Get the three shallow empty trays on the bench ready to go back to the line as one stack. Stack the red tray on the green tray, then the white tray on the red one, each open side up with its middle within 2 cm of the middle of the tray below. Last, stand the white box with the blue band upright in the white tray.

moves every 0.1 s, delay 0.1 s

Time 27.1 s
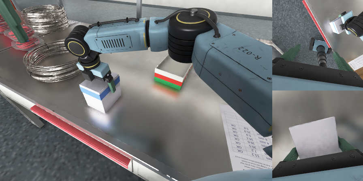C545 R462596350508598515589500454106e530530324 L432526303500600500595500531110e386493249

hold
R500500500500500500497
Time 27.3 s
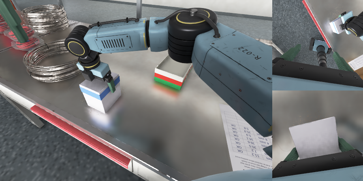C545 R462596350508598515589500454103e530530324 L432526303500600500595500531110e386493249

R500500500
R500500500500500500497
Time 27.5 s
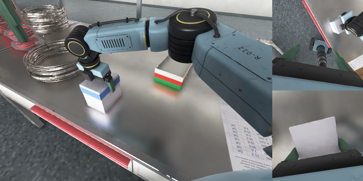C545 R462596350508598515589500454099e530530324 L432526303500600500595500531110e386493249

hold
R500500500500500500497
hold
R500497500
R500492500
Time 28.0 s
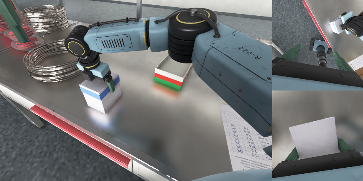C545 R462596349508598515589500454099e530530324 L432526303500600500595500531110e386493249

R500481500e502486499
R500469500
